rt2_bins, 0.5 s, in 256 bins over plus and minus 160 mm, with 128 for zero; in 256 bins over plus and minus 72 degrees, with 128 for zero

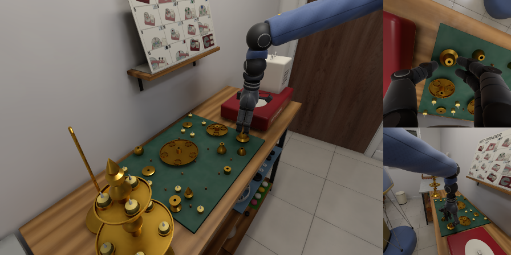R 654 -545 859, 3 3 -100, -18 98 2, 40, tips 0 -32 176, 15 30 178, -15 30 178. Base. Camera 421 186 1373, 47 -67 -57, -84 -55 -5

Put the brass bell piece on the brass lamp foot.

0 126 134 107 128 128 128 188 128 128 128 128 128 128 128 128 128 128 128 128
